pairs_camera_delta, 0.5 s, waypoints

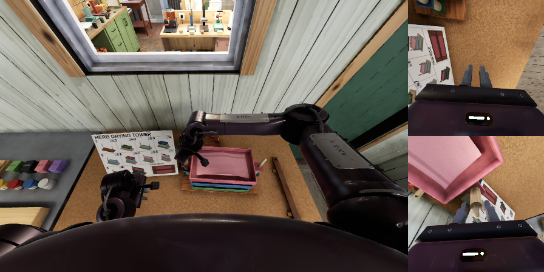R -95 102 661, -26 41 88, -58 66 -48, 40. L -249 248 573, 0 53 85, -1 85 -53, 16. Base. Head 0 54. Camera 843, 0 -58 -82

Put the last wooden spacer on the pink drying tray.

R: position x=+8 y=-56 z=-44 rotation rx=+0.5 ry=+0.7 rz=+1.9 | L: position x=+0 y=+0 z=+0 | base forward=+0 left=+0 turn_left=+0.0
